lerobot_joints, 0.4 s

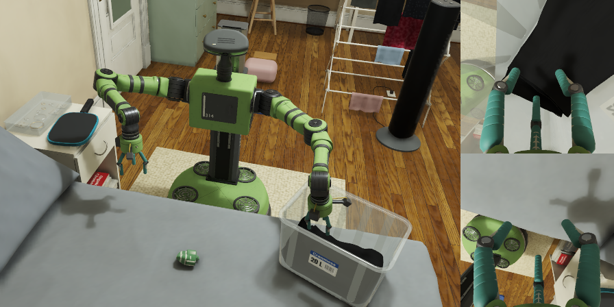R joints 120 61 -116 112 -81 78 -3, 461 -269 174, 13 5 -99, 77 -64 7, 89. L joints 98 45 -106 48 90 -94 -48, 551 471 135, -13 19 -97, 77 64 2, 67. Torso joints 376. Camera 1692 281 1222, -80 -11 -58, -18 98 6
{"right_j1.pos": 119.6, "right_j2.pos": 61.3, "right_j3.pos": -115.7, "right_j4.pos": 112.1, "right_j5.pos": -80.5, "right_j6.pos": 78.3, "right_j7.pos": -2.8, "right_grip.pos": 87, "left_j1.pos": 98.2, "left_j2.pos": 45.0, "left_j3.pos": -105.8, "left_j4.pos": 47.7, "left_j5.pos": 90.2, "left_j6.pos": -94.3, "left_j7.pos": -48.4, "left_grip.pos": 66, "t1.pos": 376.0}

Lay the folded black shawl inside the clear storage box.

{"right_j1.pos": 119.7, "right_j2.pos": 61.3, "right_j3.pos": -115.7, "right_j4.pos": 112.0, "right_j5.pos": -80.4, "right_j6.pos": 78.4, "right_j7.pos": -2.8, "right_grip.pos": 87, "left_j1.pos": 98.6, "left_j2.pos": 45.2, "left_j3.pos": -106.9, "left_j4.pos": 44.0, "left_j5.pos": 94.2, "left_j6.pos": -89.0, "left_j7.pos": -71.9, "left_grip.pos": 53, "t1.pos": 375.0}
